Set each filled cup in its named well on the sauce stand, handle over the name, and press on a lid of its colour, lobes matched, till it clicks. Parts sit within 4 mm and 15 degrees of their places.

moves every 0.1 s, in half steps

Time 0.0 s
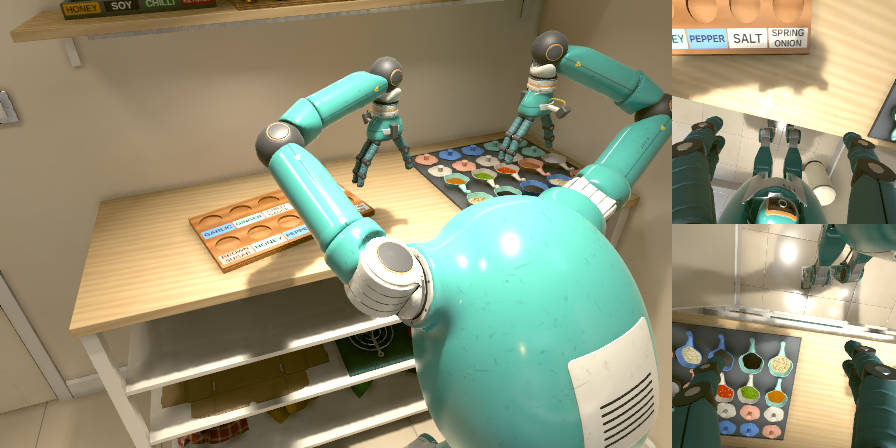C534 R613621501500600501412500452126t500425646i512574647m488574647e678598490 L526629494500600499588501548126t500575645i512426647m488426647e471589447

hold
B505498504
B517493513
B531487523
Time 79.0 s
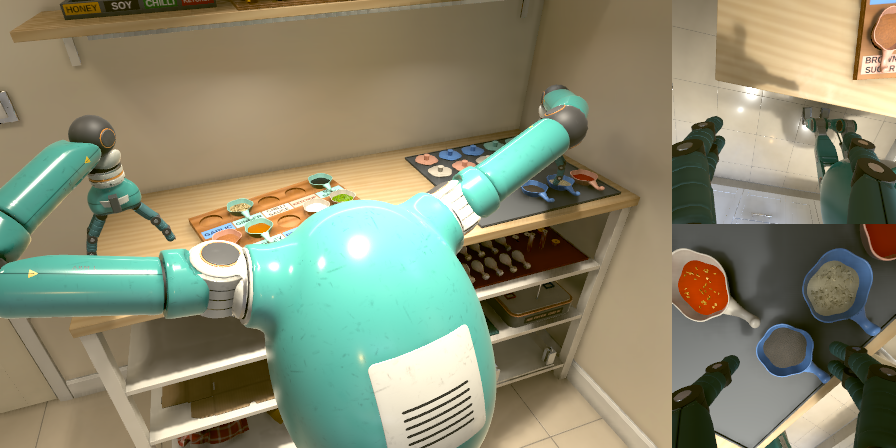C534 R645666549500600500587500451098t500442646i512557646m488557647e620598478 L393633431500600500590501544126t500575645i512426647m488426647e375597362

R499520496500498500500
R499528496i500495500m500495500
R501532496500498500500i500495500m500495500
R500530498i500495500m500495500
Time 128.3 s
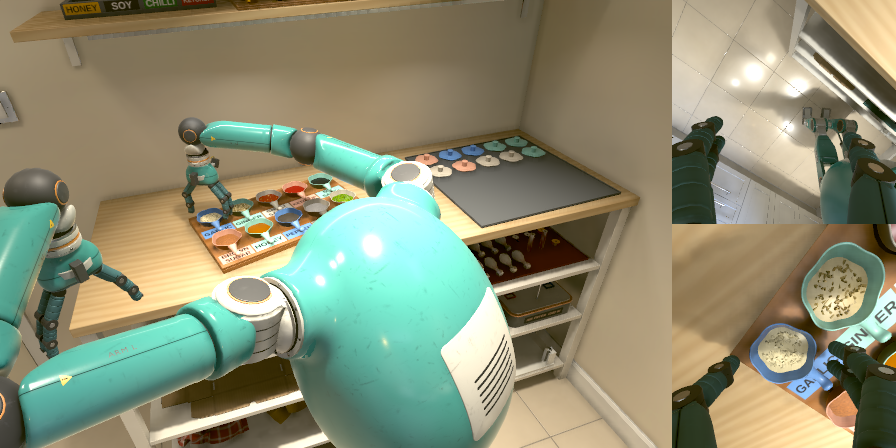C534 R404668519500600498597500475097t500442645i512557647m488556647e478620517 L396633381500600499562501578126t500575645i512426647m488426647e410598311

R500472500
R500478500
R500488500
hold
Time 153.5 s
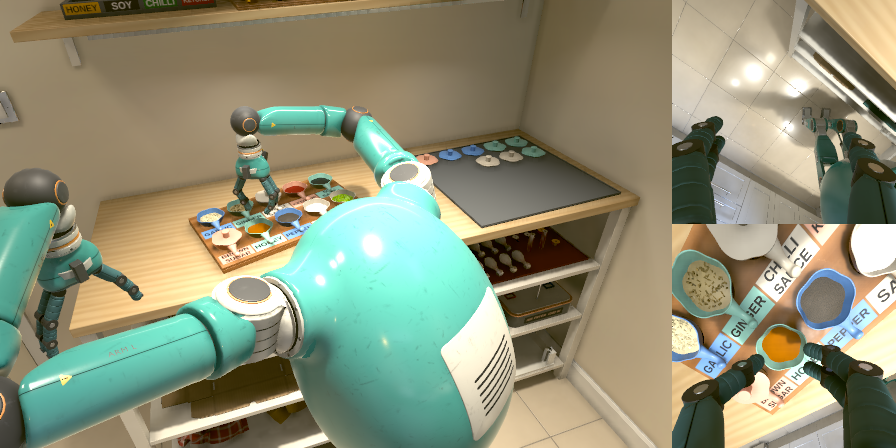C534 R442658506500600496597499477042t500470646i512529647m488529647e511614536 L396633381500600500562500578126t500575645i512426647m488426647e410597311

R606500569501502498500
R605500567e625480515
R606500569
R606500569502500501500
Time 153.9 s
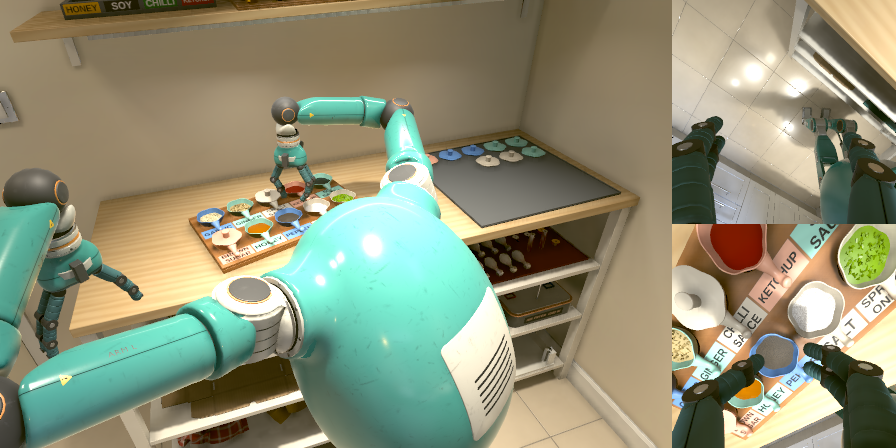C534 R468658523500600497597499477042t500470646i512529647m488529647e538611539 L396633381500600500562500578126t500575645i512426647m488426647e410597311

R606500569
R603500569
R603500569501502498500
R605500570
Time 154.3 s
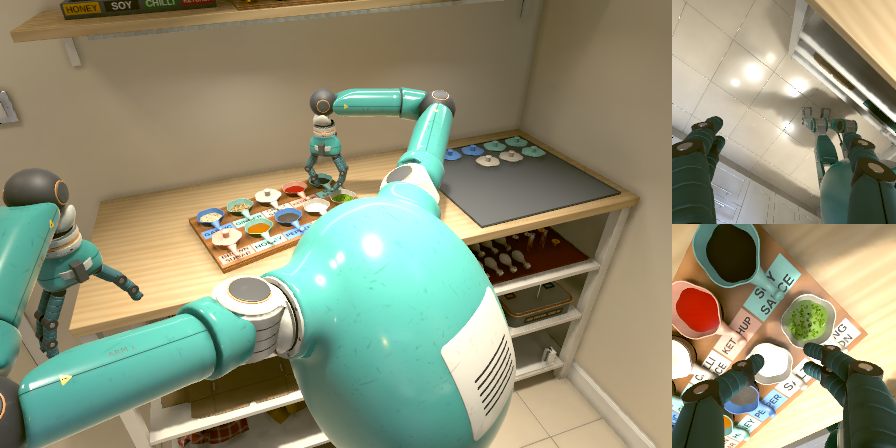C534 R491658539500600497597499476042t500470646i512529647m488529647e563605533 L396633381500600500562500578126t500575645i512426647m488426647e410597311

R606500569503500500500
R606500569
R605500570502502501500
R603498569e549474452
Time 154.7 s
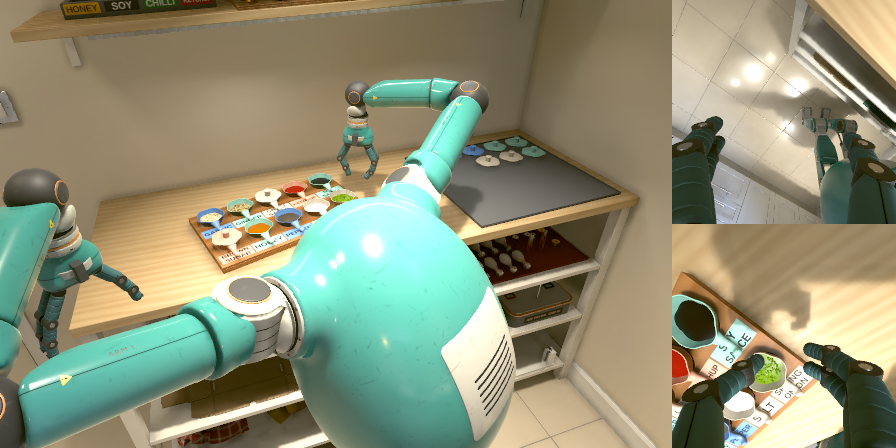C534 R514658554500600498597500475042t500470646i512529647m488529647e580596521 L396633381500600500562500578126t500575645i512426647m488426647e410597311

R605498570503500500500e539480459
R603500569503500500500e530486467
R602500568
R595500563503500500500
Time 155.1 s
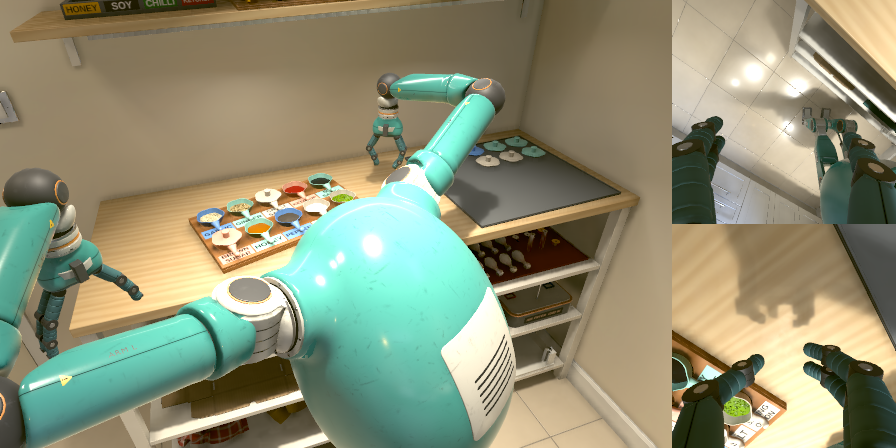C534 R537658569500600499597500475042t500470646i512529647m488529647e587592514 L396633381500600500562500578126t500575645i512426647m488426647e410598311

R584500554
R567500544
R546500532
R530500520
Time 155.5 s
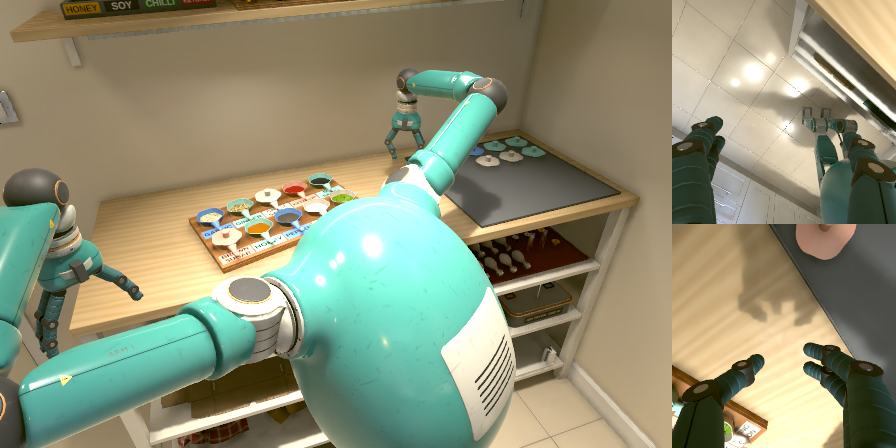C534 R550658577500600499597500475042t500470646i512529647m488529647e588592512 L396633381500600499562501578126t500575645i512426647m488426647e410598311

R514502508
R503500502
hold
hold
hold
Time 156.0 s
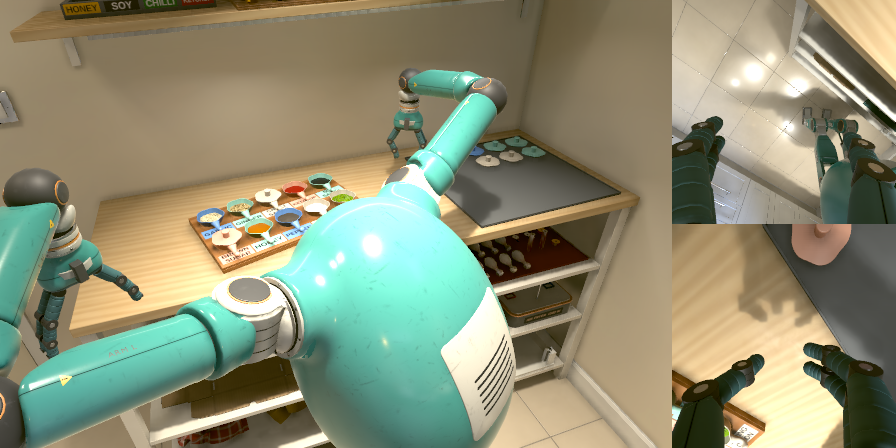C534 R551658578500600499597500475042t500470646i512529647m488529647e588592513 L396633381500600499562501578126t500575645i512426647m488426647e410598311

B498498501
B494494502
B490490503
B487486504
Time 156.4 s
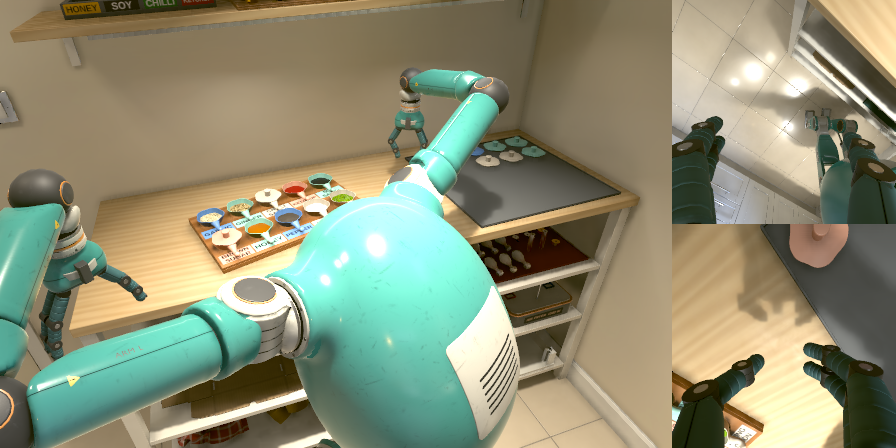C534 R553658579500600500597500476042t500470646i512529647m488529647e590592513 L399633380500600499562500578126t500575645i512426647m488426647e414598311

B483482505
B479478506
B476475507
B473472508
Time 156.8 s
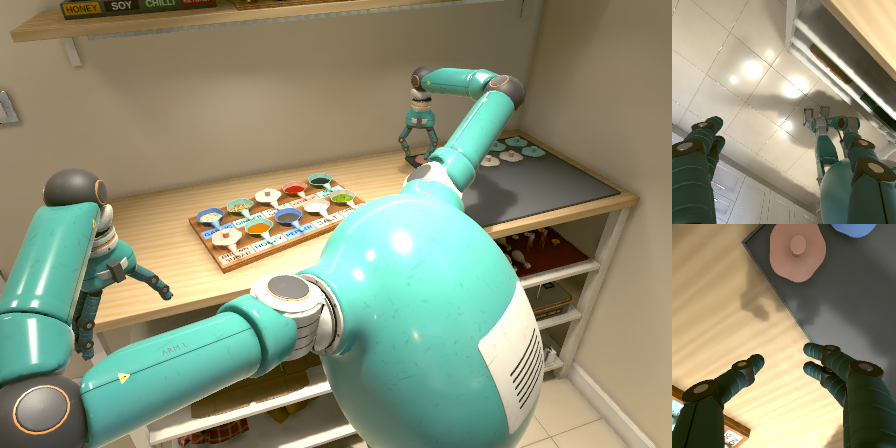C534 R561658581500600500597499477042t500470646i512529647m488529647e601592516 L410633380500600499561500579126t500575645i512426647m488426647e428598311

B471470509
B469467510
B467465511
B465463511
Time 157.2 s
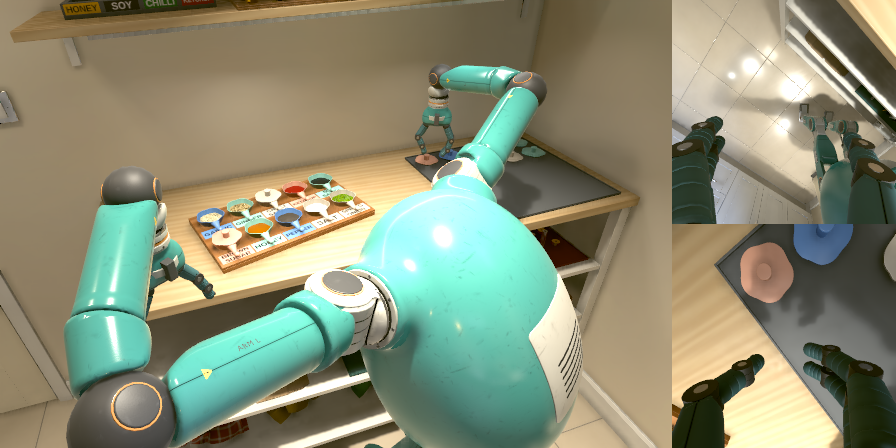C534 R576658585500600500598500480042t500470646i512529647m488529647e616592522 L432633380500600499558500581126t500575645i512426647m488426647e450598311

B464462511
B463462511
B463462511
B464462511
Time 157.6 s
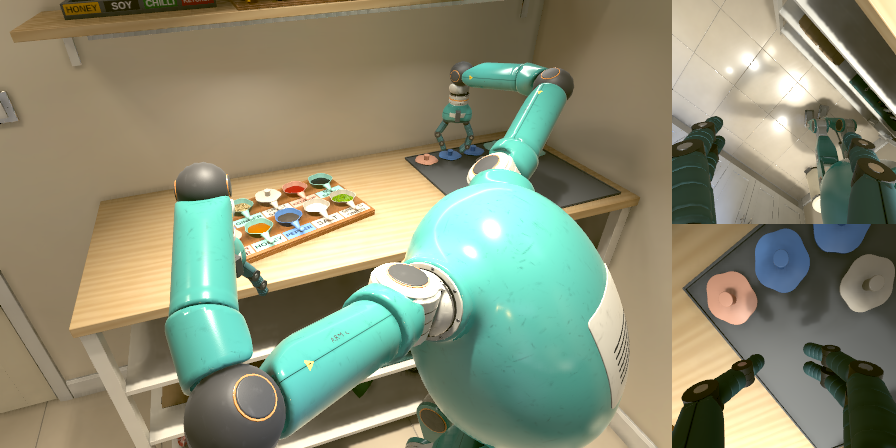C534 R593658590500600500599500483042t500470646i512529647m488529647e635592528 L456633380500600499555501583126t500575645i512426647m488426647e476598312

B465462511
B466463511
B467465511
B469468510
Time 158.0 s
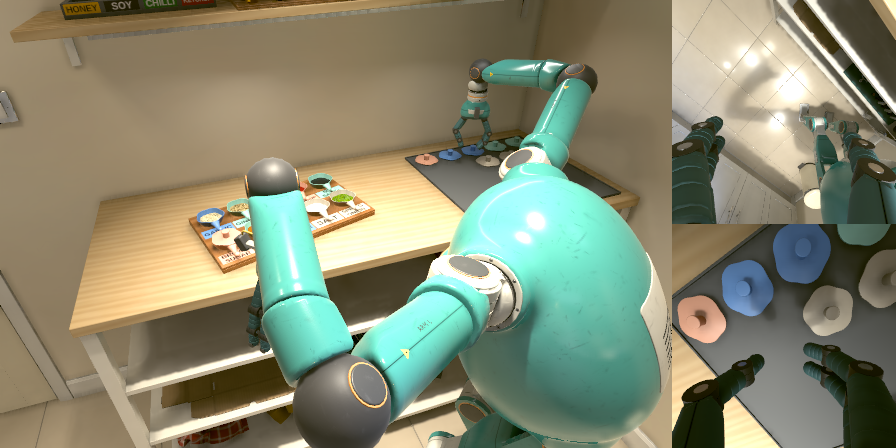C534 R608658596500600499599500487042t500470646i512529647m488529647e652592536 L479632382500600499553501585126t500575645i512426647m488426647e501598314

B471470509
B474473508
B477476507
B480479506
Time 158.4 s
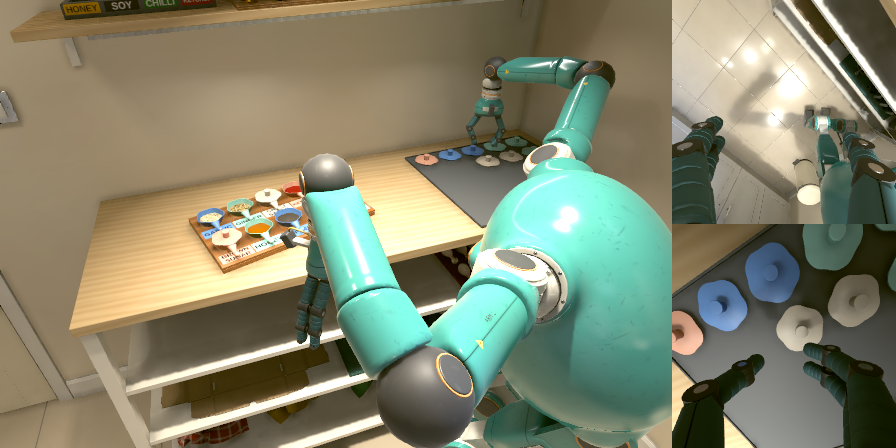C534 R620658601500600500599500489042t500470646i512529647m488529647e666592541 L496632383500600499551501586126t500575645i512426647m488426647e519598316

B483482505
R500500500 B487486504
B491491503
B495495502
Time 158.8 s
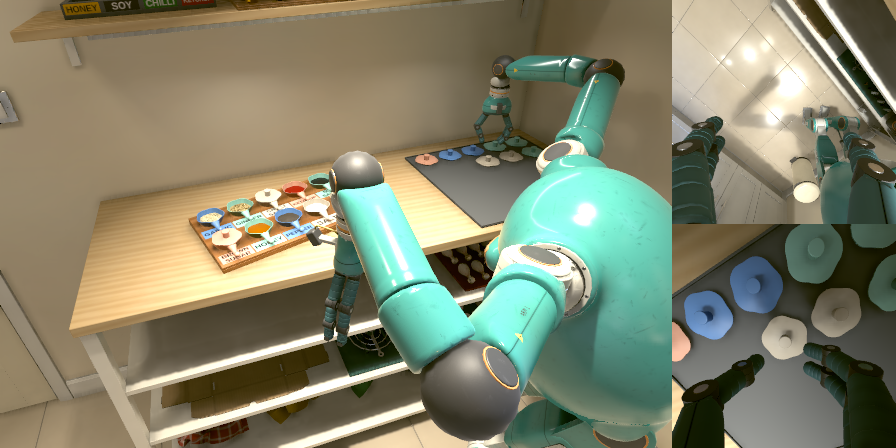C534 R626658603500600499600500491042t500470646i512529647m488529647e672592544 L505632384500600499549501587126t500575645i512426647m488426647e529598317

hold
hold
hold
hold
